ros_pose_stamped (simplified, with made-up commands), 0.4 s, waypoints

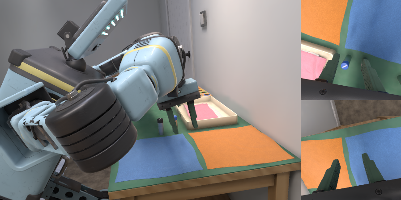R 474 -252 932, 18 0 -98, -98 0 -18, 45. L 475 -47 932, 17 0 -99, -99 0 -17, 45. Base. Camera 347 -805 1178, 7 96 -27, 99 -10 -11
right_pose: {position: {x: 0.4739, y: -0.2516, z: 0.9319}, orientation: {x: -0.706, y: 0.702, z: -0.062, w: 0.064}}
right_gripper: {position: 0.0449}
left_pose: {position: {x: 0.4746, y: -0.0473, z: 0.9315}, orientation: {x: -0.704, y: 0.705, z: -0.061, w: 0.058}}
left_gripper: {position: 0.0450}
base: {forward: 0.0000, left: 0.0000, turn_left: 0.000}

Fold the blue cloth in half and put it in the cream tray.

right_pose: {position: {x: 0.3915, y: -0.2546, z: 0.8877}, orientation: {x: -0.705, y: 0.710, z: -0.001, w: 0.003}}
left_pose: {position: {x: 0.3891, y: -0.0507, z: 0.8859}, orientation: {x: -0.703, y: 0.711, z: -0.002, w: -0.002}}
base: {forward: 0.0000, left: 0.0002, turn_left: 0.000}
